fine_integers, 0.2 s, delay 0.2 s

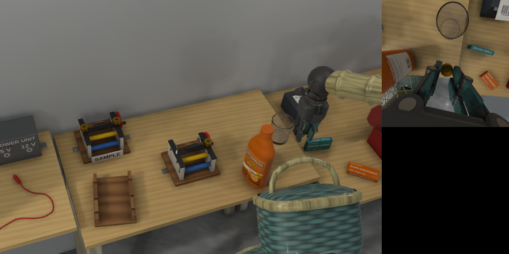R 747 -185 156, 0 0 -100, 21 -98 0, 26. Camera -385 256 1356, 68 -4 -73, 2 -100 8
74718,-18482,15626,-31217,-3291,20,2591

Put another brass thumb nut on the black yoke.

82306,-12005,15637,-30967,-5285,-61,2057
